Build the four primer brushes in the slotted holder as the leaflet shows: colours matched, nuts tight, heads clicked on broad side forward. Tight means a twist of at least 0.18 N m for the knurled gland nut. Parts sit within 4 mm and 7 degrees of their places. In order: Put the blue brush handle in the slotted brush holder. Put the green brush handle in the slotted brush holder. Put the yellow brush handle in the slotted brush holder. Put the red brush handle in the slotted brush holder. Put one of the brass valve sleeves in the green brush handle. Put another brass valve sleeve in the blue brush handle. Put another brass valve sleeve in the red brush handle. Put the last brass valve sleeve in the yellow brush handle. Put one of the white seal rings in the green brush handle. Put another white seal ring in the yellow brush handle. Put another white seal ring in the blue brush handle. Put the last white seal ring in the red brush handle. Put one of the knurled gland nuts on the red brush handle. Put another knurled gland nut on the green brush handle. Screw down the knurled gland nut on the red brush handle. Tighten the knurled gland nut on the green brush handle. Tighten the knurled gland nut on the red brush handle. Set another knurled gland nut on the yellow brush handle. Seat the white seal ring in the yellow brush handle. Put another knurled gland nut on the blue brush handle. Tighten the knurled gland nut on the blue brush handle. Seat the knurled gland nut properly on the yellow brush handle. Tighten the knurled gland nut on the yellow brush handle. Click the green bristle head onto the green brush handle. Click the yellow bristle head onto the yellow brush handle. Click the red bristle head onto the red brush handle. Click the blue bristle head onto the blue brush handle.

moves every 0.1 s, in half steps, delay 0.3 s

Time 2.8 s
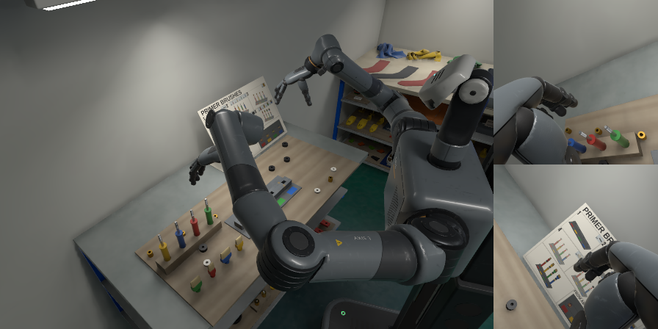C539 R534637514500600499405500530096t517487622i529606624m506607625r482607621e627646515 L467646420500600500596500471096t517513622i529394623m506393625r482393621e510608326

hold
R500496500 L500496500
R500484500e500484500 L500484500e500484500
R500468500e500468500 L500468500e500468500
R502456498e500458500 L502456500e500458500
R502448498e498452502 L502448498e500454500
R500448500e498450502 L500448498e500454500
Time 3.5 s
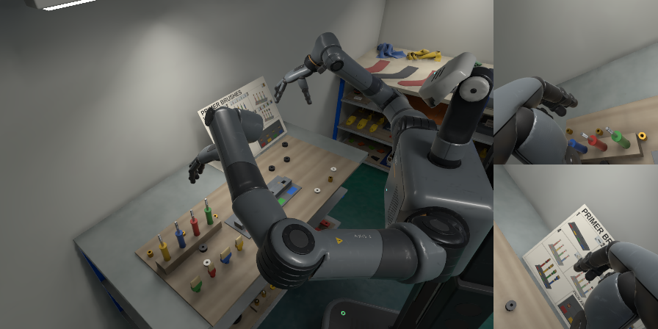C539 R533634514500600499404500530096t517487622i529606624m506607625r482607621e626642515 L467643421500600500596500471096t517513622i529394623m506393625r482393621e510605326

R500452500e500454500 L500454500e500456500
R500456500e500456500 L500458500e500456500
R500458500e500458500 L500458500e500456500
R500458500e500458500 L500458500e500458500
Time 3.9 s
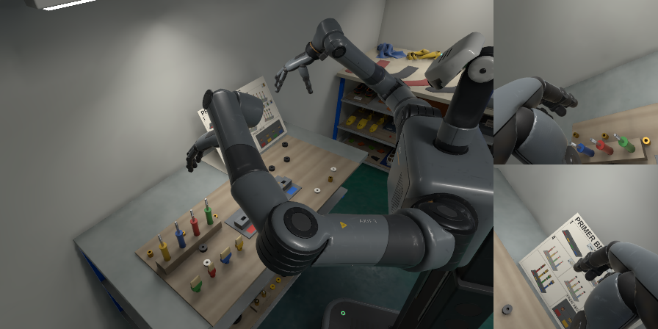C539 R534623514500600499404500530096t517487622i529606624m506607625r482607621e626632515 L467632420500600500596500471096t517513622i529394623m506393625r482393621e510595326

R500458500e500458500 L500458500e500458500
R500464500e502462498 L500464500e500460500
R500474500e505472497 L500474500e498466498
hold
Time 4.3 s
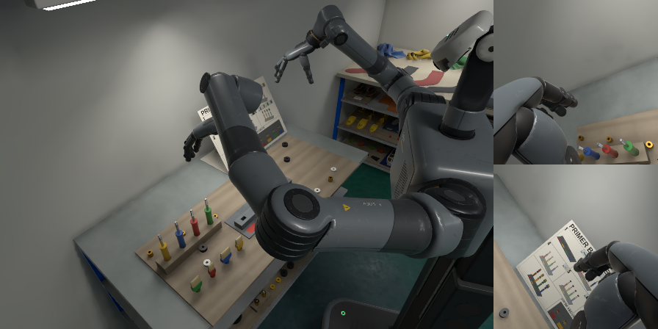C539 R534613514500600499404500530096t517487622i529606624m506607625r482607621e626623515 L467622420500600500596500471096t517513622i529394623m506393625r482393621e510585326

hold
hold
hold
hold
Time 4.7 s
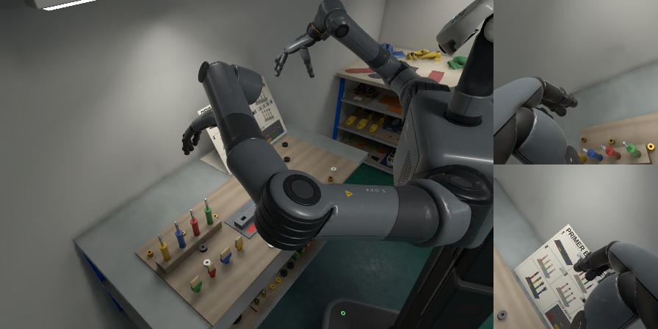C539 R534610514500600499404500530096t517487622i529606623m506607625r482607621e627619515 L467620420500600500596500471096t517513622i529394623m506393625r482393621e509581326

B500500499
B501500490
B504500474
R502500502 B507500455
L500500508 B509500442
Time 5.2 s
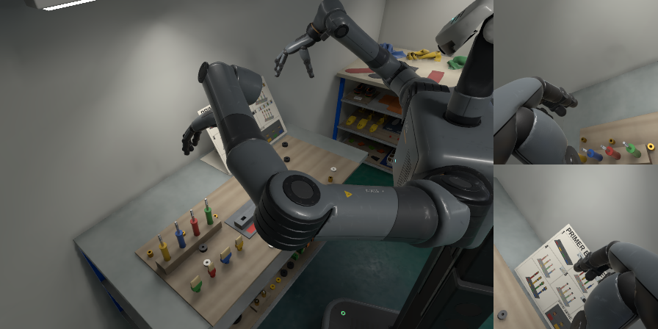C539 R534610514500600499405500530096t517487622i529606623m506607625r482607621e627619515 L467619421500600500596500471096t517513622i529394623m506393625r482393621e509581327

B510499435
B510499435
R504498499 B509499441
B507500453
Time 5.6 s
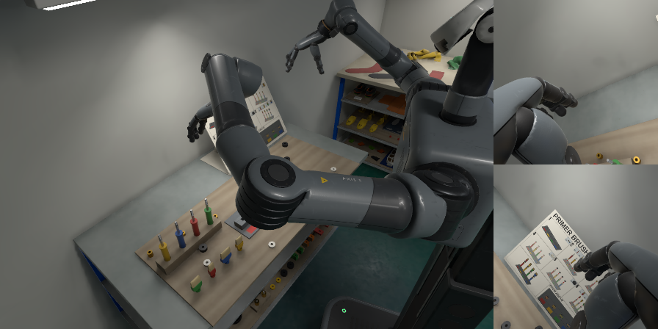C539 R549610525500600499410500543096t517487622i529606623m506607625r482607621e644619513 L470619442500600500591500458096t517513622i529394623m506393625r482393621e498581346

R499498494 B505500468
B502500486
R495498497 L497500493
hold
